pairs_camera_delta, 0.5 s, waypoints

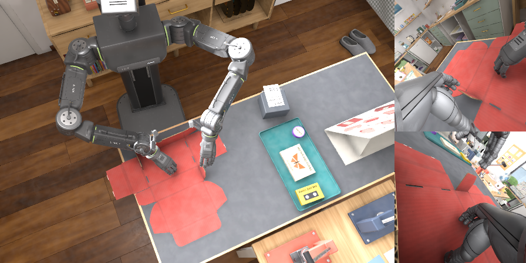R -137 148 1469, -2 37 93, 87 47 -17, 64, tips 11 1 104, 17 77 105, 3 78 105, -11 78 103, -23 79 90. L 24 97 1380, -8 28 96, 6 -96 28, 81, tips 13 9 104, 17 -89 104, 3 -88 105, -10 -84 104, -23 -83 88. Base. Camera 1440, 3 -36 -93

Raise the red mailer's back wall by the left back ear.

R: position x=-2 y=+4 z=+11 rotation rx=+0.2 ry=+0.1 rz=+0.1 grip=-1 thumb thumb_x=+1 thumb_y=+1 thumb_z=+0 index index_x=+0 index_y=+0 index_z=+0 middle middle_x=+1 middle_y=+0 middle_z=+0 ring ring_x=+0 ring_y=+0 ring_z=+0 little little_x=+0 little_y=+0 little_z=+1 | L: position x=-1 y=+10 z=+1 rotation rx=-4.1 ry=+8.7 rz=+12.1 grip=-25 thumb thumb_x=+0 thumb_y=-16 thumb_z=+1 index index_x=+0 index_y=+17 index_z=+1 middle middle_x=+0 middle_y=+14 middle_z=+0 ring ring_x=+0 ring_y=+9 ring_z=-1 little little_x=+0 little_y=+10 little_z=+4 | base forward=+0 left=+0 turn_left=+0.0
